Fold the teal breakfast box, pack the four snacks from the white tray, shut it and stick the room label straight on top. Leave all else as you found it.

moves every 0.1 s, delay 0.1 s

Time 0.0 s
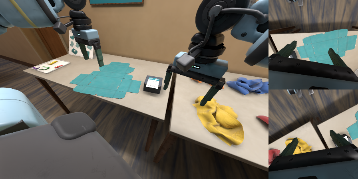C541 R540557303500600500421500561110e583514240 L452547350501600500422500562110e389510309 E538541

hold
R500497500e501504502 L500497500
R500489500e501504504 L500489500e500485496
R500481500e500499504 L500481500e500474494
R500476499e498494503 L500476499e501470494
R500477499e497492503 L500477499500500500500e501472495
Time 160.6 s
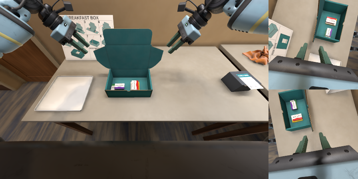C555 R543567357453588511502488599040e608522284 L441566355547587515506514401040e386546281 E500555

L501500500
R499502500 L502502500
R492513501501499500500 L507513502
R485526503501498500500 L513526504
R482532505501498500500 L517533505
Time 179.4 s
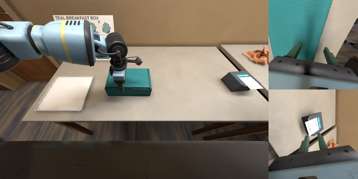C555 R671583312494569572494428569028e645552201 L485599324500600501498501400076e415527295 E500555

L499505501
hold
hold
R480493506497499501496 L499494500
R459485512495499503500 L501485500499500500497
R450481514494499504496 L511485501503500500500
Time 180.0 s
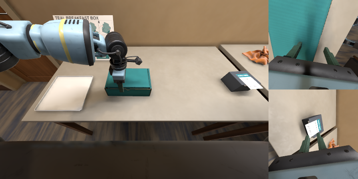C555 R665581313492571570495430571024e645552201 L484597324500600501498501400076e414527294 E500555

R450483513494499504500e503492515 L522492500507500500497
R451486515494498504496e503492519 L528495500509500500500
R451489516494498504500e503490522 L528495500509500500497
R450493518494498504496e502488525 L528496501509500499500
R450497519495498504500 L527497500509500499497
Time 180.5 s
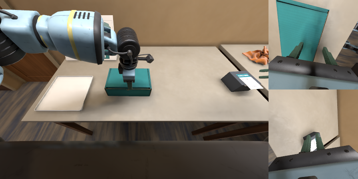C555 R638573321485578561498438578013e646546210 L497593324500599514498514401067e423522295 E500555

R451499521495499504497 L527498500510500500500
R451502521494499504500 L527502500510500500497
R451503521494498504497 L524510500509500500500
R451503522494498504500 L519515500508500500500
R451502522495499504497 L511511500505500499500
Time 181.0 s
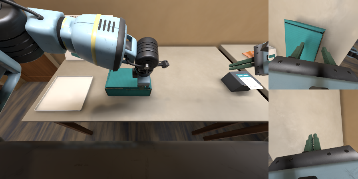C555 R611574332478583552500447585004e646538228 L511595324500595531498531405061e436521296 E500555

R451502522495499504500e488484539
R451502521495498504500e485484541
R451502521494498504500e482485541
R451503521494499504500e479487541
R452502522495499504500e476490541
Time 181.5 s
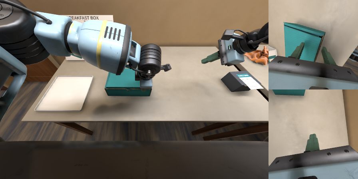C555 R584575344471586542501457590000e638530250 L513596324501594534498534406061e438522297 E500555

R452503522495498504500e474492539
R451503522495498504500
R451502522495499504500 L500501500
R451503521494499504500
R451503521494499504500
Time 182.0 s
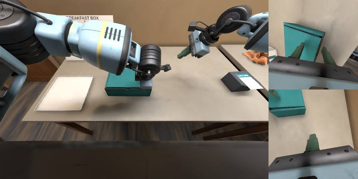C555 R554577357462588530501468595000e619527276 L513597324501594534498534406061e439522297 E500555

R451504521495499504500e461501531
R452508520495498504500e458504530
R453515518495498504500e459509526
R456523514495499504500
R459530510495499504500
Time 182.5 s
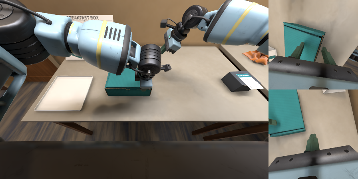C555 R528583366455587520501479598000e597530291 L513596324501594534498534406061e439522297 E500555

R464537506495499504500
R468542503495499504500
R470544501
R472542500499500501500
R483526496
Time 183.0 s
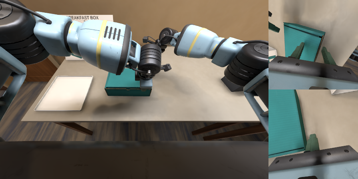C555 R510605367450586512500486599000e580545297 L513596324501594534498534406061e438522297 E500555

R495509492 L500500501
R501499493 L501500505
L501501510e502500500
L500501512e502500500
L500500509e502500500
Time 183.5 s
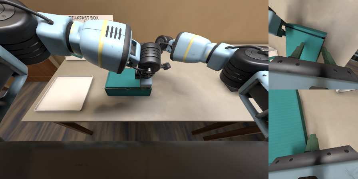C555 R509608365450586513501486599000e581545297 L513597327501594534498534406061e439522297 E500555

R500501500 L500500505
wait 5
R500500499
hold
hold
L500500503501499500500
L501499505501498500500
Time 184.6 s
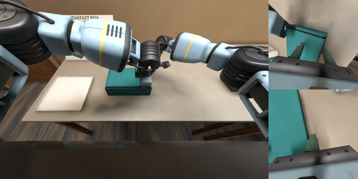C555 R509608365450586513500486599000e582545297 L513597328501594534498534406061e439522297 E500555

L501497506
L500495505500499500500
L500491504
L500487505
L500483506
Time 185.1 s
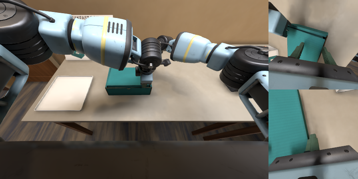C555 R509608365450586513500486599000e581545297 L513595329500594533500533406062e440522297 E500555

L499482506
L500482507
L500482509
L500482509
L500483510
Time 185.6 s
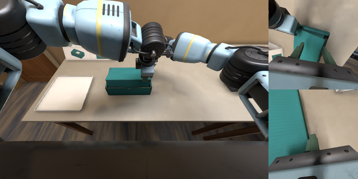C555 R509608365450586513500485599000e581546297 L513585331500595533500533405062e439518296 E500555

L500484510
L500487510
L500493508502500500500
hold
hold
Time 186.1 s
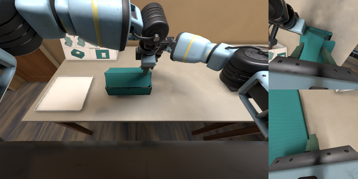C555 R509608366450586513500485599000e581546297 L513577335500594533500533406062e439515295 E500555

hold
L500498497
R500499498 L500492489
R510496503 L497480481
R522491508500500500500 L493471476501500500497
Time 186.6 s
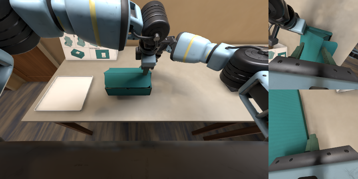C555 R509608365450586512500486599000e582545297 L513576332500594534500534406061e439514294 E500555

R536486506 L486476471504500500500e480477490
R545482500500501500500 L478488467507500500497e476478489
R545477493502507502500 L474498467508500500500e474482489
R540474488503514503540 L472506469508500501497
R534470484503517504500 L473516473508499501500
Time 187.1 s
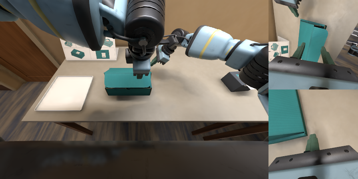C555 R530598365450585518508484598000e602539290 L502567315500590544500544410051e425502288 E500555

R527467481504518504500e542473472 L474523477508499500497
R522465477504518504500 L474528480508500500500
R517464474503517504500 L476528483508500500497
R513466470503518504500 L486518490
R508469466504518504500 L496506497501500500497
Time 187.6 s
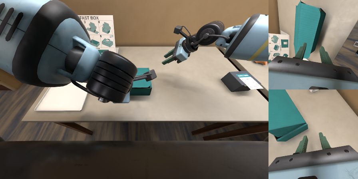C555 R542581355453579538538479590040e619528276 L490579305500583556500556417045e420504288 E500555

R499475461504518504500
R491481458503518504500 L500500500500500501497
R485487457503518504500
R484491460503517504500e500490496 L500500500500500500497
R490495475502511503500
